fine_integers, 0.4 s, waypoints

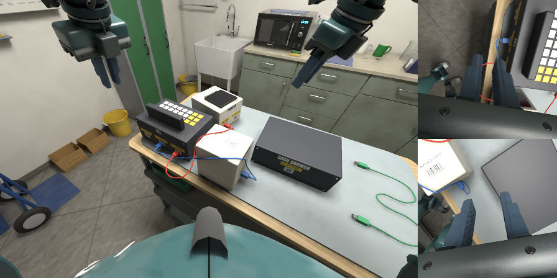R 483 -225 372, 21 17 -96, 64 -77 1, 32. L 480 236 371, 16 21 -97, 82 -58 1, 14. Base. Head 0 45. Camera 110 1 540, 71 0 -71, 0 -100 0
48309,-22512,37166,-28480,-10407,-3958,3182,47976,23576,37134,-26718,-13838,-3631,1426,0,0,0,9,7844

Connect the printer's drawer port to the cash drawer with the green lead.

48328,-22539,37128,-28474,-10401,-3961,3182,47985,23539,37087,-26711,-13835,-3632,1426,-3100,-4144,276,11,7844
